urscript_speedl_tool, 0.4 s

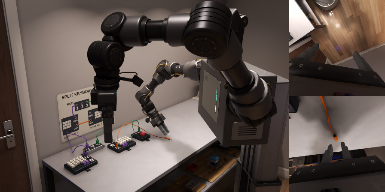R 141 768 1622, 57 76 -30, 46 0 89, 27. L -100 321 705, 0 100 0, 8 0 -100, 110. Base. Camera 816, 0 30 95, 100 0 0

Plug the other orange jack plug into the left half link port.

speedl(in_tool([0.030, -0.002, 0.053, 0.01, -0.02, -0.01]), a=5) # right
rq_move(198) # right
speedl(in_tool([0.000, 0.000, 0.000, 0.00, 0.00, 0.00]), a=5) # left
rq_move(0) # left
set_base([0.000, 0.000, 0.000])
